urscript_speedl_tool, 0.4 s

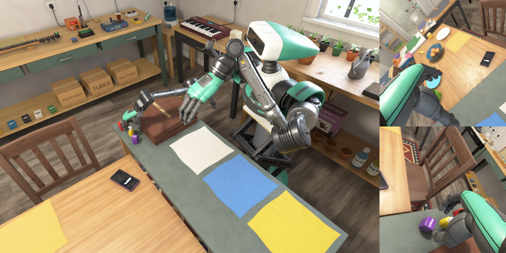R -336 833 885, 0 100 -1, -100 0 4, 45, tips 15 17 125, 24 76 126, 6 77 125, -10 40 66, -22 39 60. L 11 472 576, -1 100 0, 89 0 46, 96, tips 15 12 123, 21 -106 124, 4 -106 125, -13 -107 122, -28 -104 102. Base. Camera 1717, -3 68 73, 100 4 0

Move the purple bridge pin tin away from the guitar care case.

speedl(in_tool([-0.001, 0.000, 0.011, 0.00, 0.00, 0.00]), a=5) # right
rq_move(136) # right
set_thumb([0.000, 0.000, 0.000]) # right
set_index([0.000, 0.000, 0.000]) # right
set_middle([0.000, 0.000, 0.000]) # right
set_ring([0.000, 0.000, 0.000]) # right
set_little([0.000, 0.000, 0.000]) # right
speedl(in_tool([0.000, 0.000, 0.000, 0.00, 0.00, 0.00]), a=5) # left
rq_move(0) # left
set_thumb([0.000, 0.000, 0.000]) # left
set_index([0.000, 0.000, 0.000]) # left
set_middle([0.000, 0.000, 0.000]) # left
set_ring([0.000, 0.000, 0.000]) # left
set_little([0.000, 0.000, 0.000]) # left
set_base([0.000, 0.000, 0.000])
